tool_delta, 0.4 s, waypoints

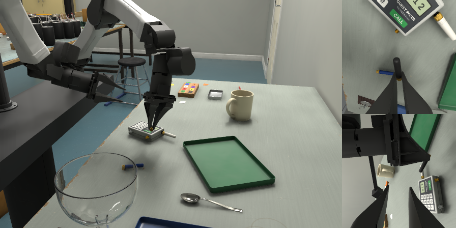R -145 287 838, 94 33 12, -29 92 -27, 32. L -55 370 803, -13 91 -39, 95 22 20, 9. Camera 448, 0 38 92, 100 0 0

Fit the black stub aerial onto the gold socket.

R492508515 L522503463491492426491
